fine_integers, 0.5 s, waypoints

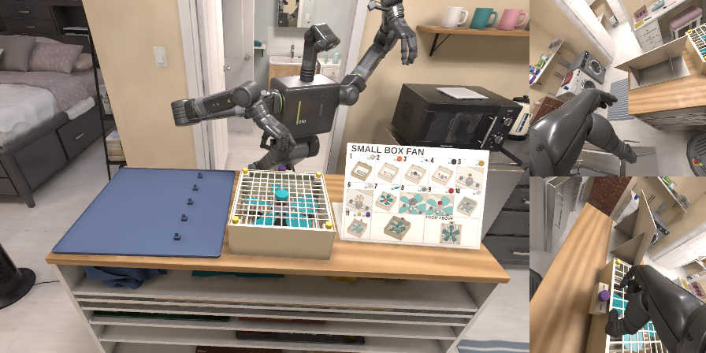R 356 -291 176, 1 0 -100, 69 72 1, 31, tips 17 15 107, 16 78 108, 7 44 74, -10 41 63, -22 40 58. L 260 239 442, 0 0 -100, -100 0 0, 96, tips 15 12 123, 21 -106 124, 4 -106 125, -13 -107 122, -28 -104 102. Base. Camera 1130 -682 640, -76 34 -55, 39 92 3
35593,-29056,17593,11687,29111,75,3066,1665,1516,10712,1585,7790,10786,660,4374,7351,-980,4147,6345,-2198,4006,5765,26003,23940,44233,22194,-22229,1,9600,1503,1199,12308,2111,-10565,12424,399,-10619,12530,-1256,-10691,12154,-2815,-10437,10222,0,0,0

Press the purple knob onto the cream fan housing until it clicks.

31814,-34694,22598,11682,29189,34,2152,1650,2170,10672,1685,7190,10786,661,4376,7446,-980,4046,6513,-2106,3902,5946,26162,23795,44213,22201,-22235,-35,9600,1500,1198,12309,2112,-10565,12424,399,-10619,12530,-1256,-10691,12154,-2815,-10437,10222,-22,-7,-2
